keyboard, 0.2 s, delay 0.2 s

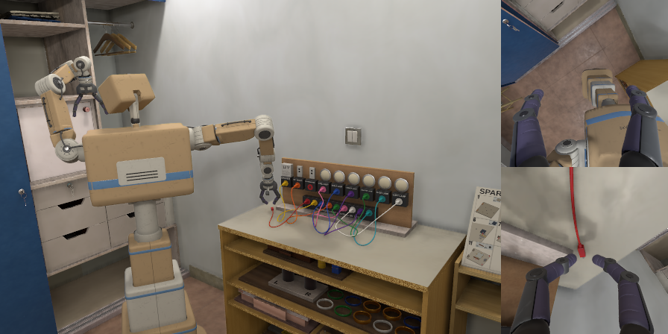R 75 685 2027, 6 93 37, -98 0 18, 24, tips 0 -20 146, 0 20 147. L -794 153 1938, -4 99 15, 95 -1 30, 126, tips 0 75 146, 0 -74 147. Base. Camera 741, -1 23 97, 100 5 0

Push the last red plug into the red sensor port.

-
